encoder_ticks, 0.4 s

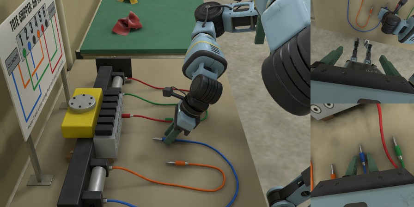R joints 107 22 -105 107 -135 78 -80, 520 -63 19, 50 -4 -87, -8 -100 0, 28. L joints 142 23 -70 116 125 -105 101, 309 66 377, 0 0 -100, 0 -100 0, 110. Torso joints 413. Camera 537 752 713, 2 -82 -57, -100 -2 -2
3263,2294,851,3260,517,2938,1133,28,3659,2314,1252,3365,3475,859,3201,110,413

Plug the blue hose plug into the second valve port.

3260,2293,848,3257,512,2934,1134,28,3659,2314,1252,3365,3475,859,3201,110,413
